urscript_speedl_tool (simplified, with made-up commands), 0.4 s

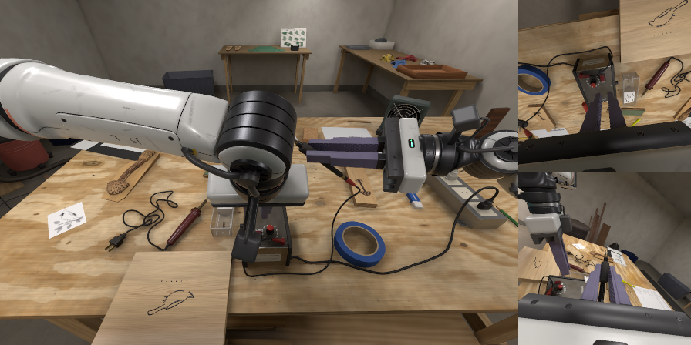R 107 222 341, -92 19 35, 28 -29 91, 18. L -3 323 274, -1 90 44, -100 0 -2, 15. Base. Head 0 39. Camera 470, 0 63 78, 100 0 0

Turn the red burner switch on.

right: speedl(in_tool([0.000, 0.000, 0.000, 0.00, 0.00, 0.00]), a=5)
right: rq_move(255)
left: speedl(in_tool([0.045, -0.002, 0.088, -0.01, 0.02, 0.00]), a=5)
left: rq_move(255)
set_base([0.000, 0.000, 0.000])
set_head([0.00, 0.00])
